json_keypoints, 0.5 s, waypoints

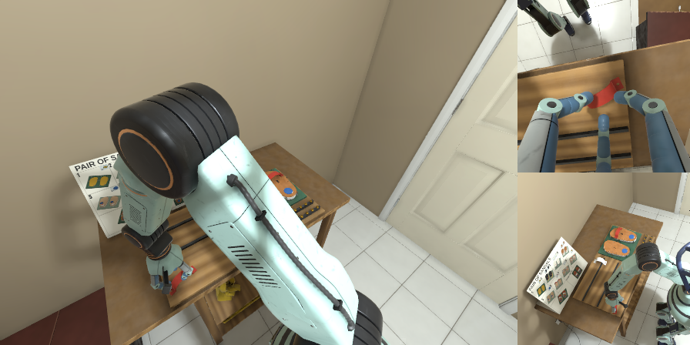R 404 68 71, 0 -1 -100, 86 50 -1, 36, tips 0 -26 147, 23 13 147, -23 13 146. Base. Camera 23 142 737, 46 -61 -65, -80 -60 0
{"arm": {"points": [404.1, 68.5, 191.1, 379.3, 53.7, 71.2, 428.0, 82.1, 70.9], "thumb": [0.0, -26.3, 146.6], "index": [22.8, 12.8, 146.9], "middle": [-22.7, 13.0, 146.4]}, "base": [0.0, 0.0, 0.000]}

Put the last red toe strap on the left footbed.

{"arm": {"points": [405.5, 67.9, 163.9, 380.4, 53.5, 44.0, 429.9, 81.3, 43.7], "index": [23.1, 12.9, 147.0], "middle": [-22.8, 13.1, 146.3]}, "base": [0.0, 0.1, 0.000]}
